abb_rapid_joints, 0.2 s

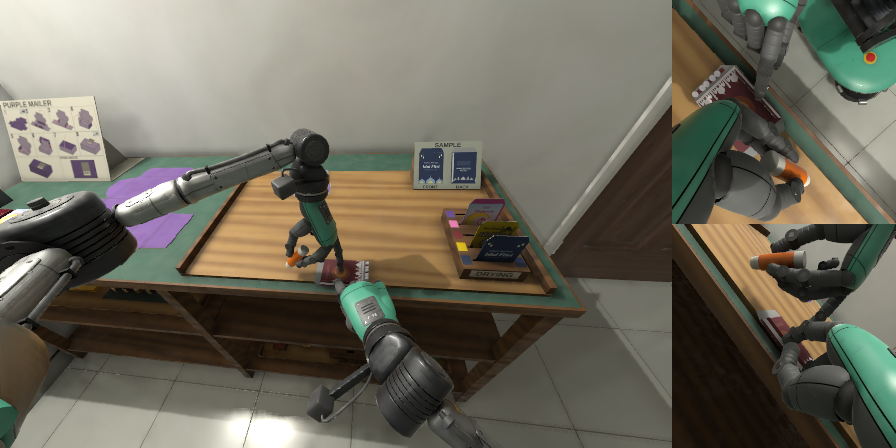R joints 29 20 -62 126 -13 -64 32, 415 94 763, 39 14 -91, 71 59 39, 0, tips 32 78 94, 28 110 121, 5 40 64, -10 37 58, -22 37 55. L joints 87 48 -74 97 90 -104 -37, 464 227 828, -22 59 -77, 9 80 59, 12, tips 16 -32 124, 21 -59 127, 4 -58 126, -20 -139 104, -20 -37 55. Torso joints 159. Base. Head 18 29. Camera 189 28 1205, 69 27 -67, 30 -95 -7
T_ROB_R: MoveAbsJ [28.6,20.5,-61.7,126.0,-12.8,-64.4,31.7], vmax, fine, tool0;
T_ROB_R: g_MoveTo 0.0;
T_ROB_R: Set_thumb [32.3,77.7,94.2];
T_ROB_R: Set_index [28.3,110.0,121.3];
T_ROB_R: Set_middle [5.2,40.1,64.1];
T_ROB_R: Set_ring [-9.7,37.3,58.5];
T_ROB_R: Set_little [-22.0,37.4,54.6];
T_ROB_L: MoveAbsJ [87.0,47.6,-73.6,97.1,89.8,-103.7,-37.3], vmax, fine, tool0;
T_ROB_L: g_MoveTo 11.8;
T_ROB_L: Set_thumb [15.7,-31.6,123.9];
T_ROB_L: Set_index [21.1,-59.2,127.0];
T_ROB_L: Set_middle [4.0,-57.6,125.7];
T_ROB_L: Set_ring [-20.4,-138.5,104.3];
T_ROB_L: Set_little [-20.4,-37.3,54.7];
Set_torso [158.9];
Set_base [0.0,0.0,0.0];
Set_head [18.1,29.3];

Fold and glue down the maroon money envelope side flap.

T_ROB_R: MoveAbsJ [29.0,20.2,-61.4,124.8,-12.3,-63.7,31.6], vmax, fine, tool0;
T_ROB_R: Set_thumb [32.2,77.7,94.1];
T_ROB_R: Set_index [28.0,110.6,121.0];
T_ROB_R: Set_middle [5.2,39.8,64.4];
T_ROB_R: Set_ring [-9.8,37.4,58.4];
T_ROB_R: Set_little [-21.7,36.6,55.0];
T_ROB_L: MoveAbsJ [87.1,46.8,-74.6,96.3,89.0,-104.7,-36.9], vmax, fine, tool0;
T_ROB_L: g_MoveTo 0.0;
T_ROB_L: Set_thumb [16.5,-42.9,120.7];
T_ROB_L: Set_index [20.6,-50.7,123.9];
T_ROB_L: Set_middle [4.1,-52.9,123.3];
T_ROB_L: Set_ring [-22.6,-137.2,105.3];
T_ROB_L: Set_little [-20.2,-36.7,55.3];
Set_base [0.0,-0.1,0.0];
